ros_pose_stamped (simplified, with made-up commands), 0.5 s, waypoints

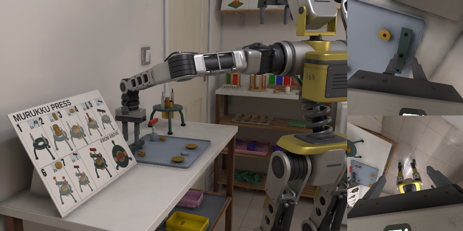R 401 -44 504, 0 0 -100, 0 -100 0, 110. L 253 648 55, 0 0 -100, 60 80 0, 36. Base. Camera -1138 888 486, 93 -28 -23, -29 -96 0
right_pose: {position: {x: 0.4010, y: -0.0437, z: 0.5040}, orientation: {x: -1.000, y: 0.000, z: 0.000, w: 0.000}}
right_gripper: {position: 0.1100}
left_pose: {position: {x: 0.2527, y: 0.6481, z: 0.0552}, orientation: {x: 0.315, y: 0.949, z: 0.001, w: 0.001}}
left_gripper: {position: 0.0357}
base: {forward: 0.0000, left: 0.0000, turn_left: 0.000}

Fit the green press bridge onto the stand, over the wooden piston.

right_pose: {position: {x: 0.4007, y: -0.0443, z: 0.5035}, orientation: {x: -1.000, y: 0.000, z: 0.000, w: 0.000}}
left_pose: {position: {x: 0.2457, y: 0.6392, z: 0.0286}, orientation: {x: 0.317, y: 0.948, z: 0.002, w: 0.003}}
base: {forward: 0.0000, left: -0.0001, turn_left: 0.000}
